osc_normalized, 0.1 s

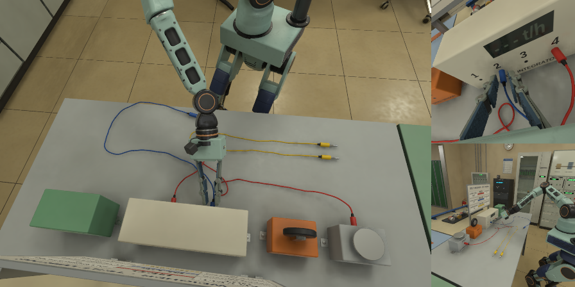R 650 208 65, 65 46 -60, 43 -88 -22, 24. Camera 769 321 754, -36 -26 -90, -54 84 -3

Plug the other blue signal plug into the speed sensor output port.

[-0.089, -0.063, 0.063, -0.001, -0.010, 0.041, 0.65]
